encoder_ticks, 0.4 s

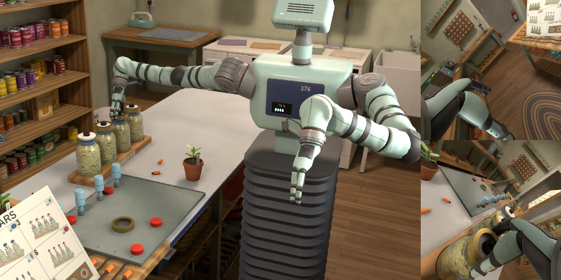R joints -44 58 79 37 135 -123 -57, -76 -758 189, 1 -3 -100, 99 16 1, 73, tips 13 -3 105, 18 82 106, 4 84 106. L joints 71 39 -41 98 85 -118 96, 554 109 323, 0 0 -100, -100 0 0, 81, tips 13 10 103, 18 -89 104, 3 -90 105. Torso joints 312. Base. Camera 1640 263 901, -87 -31 -39, -34 94 2
1550,2712,2943,2466,3579,653,1403,73,13,-3,105,18,82,106,4,84,106,2852,2493,1577,3161,3017,705,3137,81,13,10,103,18,-89,104,3,-90,105,312,0,0,2048

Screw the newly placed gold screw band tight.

1538,2680,2944,2529,3558,701,1449,55,13,7,107,18,75,106,4,82,106,2852,2494,1577,3161,3017,705,3138,81,13,10,103,18,-89,104,3,-90,105,312,0,0,2048
